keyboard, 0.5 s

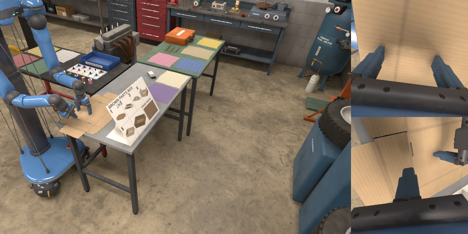R -627 1016 1227, 18 88 43, 34 -47 82, 0. L -617 1078 1368, 0 100 0, 93 0 -38, 93. Base. Camera 1093, 4 62 78, 100 -6 0

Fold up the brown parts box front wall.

L> r9
